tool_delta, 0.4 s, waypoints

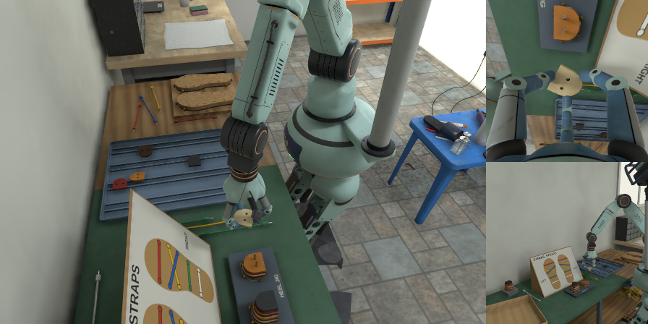R 4 662 503, 0 100 -1, -97 0 22, 43, tips 0 -29 146, 26 15 146, -25 15 146. Base. Camera 797, 0 69 73, 100 0 0

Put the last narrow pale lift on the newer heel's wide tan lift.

R562463510501501456485t500520492i477486488m523484488 B500500500
